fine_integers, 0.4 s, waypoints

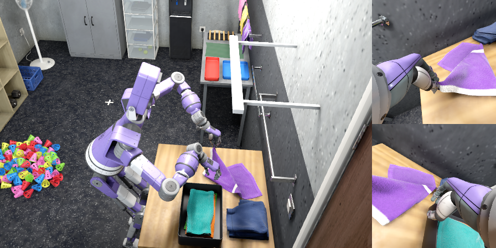R 535 -85 909, 3 -1 -100, 99 -16 3, 30, tips 15 24 124, 21 69 126, 4 69 125, -12 70 122. L 545 174 893, 9 -26 -96, -100 -1 -9, 0, tips 15 -37 126, 22 -53 126, 9 -51 126, -13 -47 122. Base. Camera 473 -1353 2391, -6 75 -66, 100 10 2
53483,-8526,90874,23716,20203,339,2993,1538,2434,12418,2097,6909,12556,407,6943,12549,-1245,7002,12168,54504,17406,89310,21156,-21214,3742,0,1539,-3737,12552,2160,-5318,12623,860,-5129,12620,-1279,-4712,12190,0,0,0

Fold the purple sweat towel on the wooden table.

52764,-2875,88694,24671,19031,345,2999,1550,2404,12423,2097,6970,12481,406,6908,12429,-1247,6995,12171,54477,17349,89343,21154,-21204,3741,0,1963,-7807,10463,1897,-3056,11505,521,-3834,11975,-1275,-4691,12181,26,48,-1
